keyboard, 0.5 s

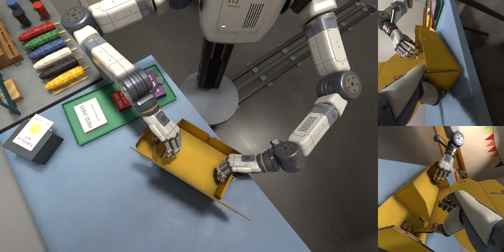R -47 631 175, -13 89 -43, 89 -9 -45, 45, tips 15 17 125, 21 77 126, 4 77 126, -13 78 122, -27 79 109. L 167 711 83, -36 78 -52, 88 10 -46, 8, tips 15 -37 123, 21 -60 124, 4 -60 125, -13 -60 121, -27 -60 109. Base. Camera 1537, 5 93 36, 100 -5 0

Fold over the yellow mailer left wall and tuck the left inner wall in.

R> a4 w1 k1 q1 L> x8 thumb 0 8 4 index 1 -4 2 middle 0 -1 2 ring 1 -1 1
